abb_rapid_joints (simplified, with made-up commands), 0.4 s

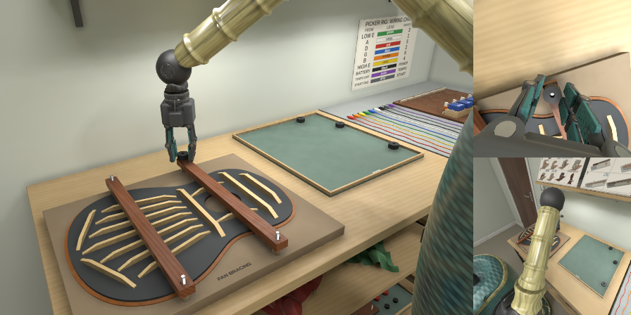R joints 133 -7 26 82 -18 -54 78, 816 69 81, 0 0 -100, -70 -71 0, 38. Torso joints 492. Base. Camera 63 554 501, 66 -60 -45, -68 -73 -2
MoveAbsJ [133.2,-6.7,25.7,82.0,-17.9,-53.6,78.2], v10, fine, tool0;
g_MoveTo 37.9;
Set_torso [492.3];
Set_base [0.0,0.0,0.0];

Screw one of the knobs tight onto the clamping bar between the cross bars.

MoveAbsJ [128.9,0.4,35.5,81.9,-32.6,-57.6,36.5], v100, fine, tool0;
Set_base [-0.1,0.1,0.0];
